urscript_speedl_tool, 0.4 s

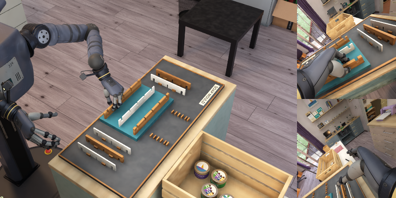R -331 948 827, 89 41 23, 22 6 -97, 96, tips 15 -12 123, 21 106 124, 4 106 125, -13 107 122, -28 104 102. L -177 1213 1181, 0 98 -19, -78 12 61, 5, tips 15 -36 124, 25 -55 126, 7 -55 124, -10 -43 56, -22 -42 51. Camera 1273, -1 70 71, 100 1 0

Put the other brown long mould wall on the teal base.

speedl(in_tool([0.000, 0.000, 0.000, 0.00, 0.00, 0.00]), a=5) # right
rq_move(0) # right
set_thumb([0.000, 0.000, 0.000]) # right
set_index([0.000, 0.000, 0.000]) # right
set_middle([0.000, 0.000, 0.000]) # right
set_ring([0.000, 0.000, 0.000]) # right
set_little([0.000, 0.000, 0.000]) # right
speedl(in_tool([0.004, -0.001, -0.009, 0.00, 0.00, 0.00]), a=5) # left
rq_move(238) # left
set_thumb([0.004, 0.050, 0.017]) # left
set_index([0.008, -0.035, 0.012]) # left
set_middle([0.001, -0.017, 0.006]) # left
set_ring([0.000, 0.000, 0.000]) # left
set_little([0.000, 0.000, 0.000]) # left
